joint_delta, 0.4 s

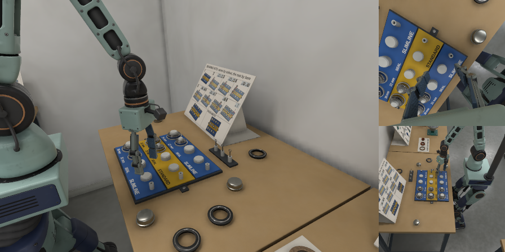R joints -9 11 -10 144 6 26 39, 313 -1 71, 0 1 -100, -71 -70 -1, 77. Torso joints 392. Base. Camera 188 -591 435, 39 83 -40, 89 -45 -6

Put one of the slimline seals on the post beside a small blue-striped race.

R646526460463514514304500 B500500500
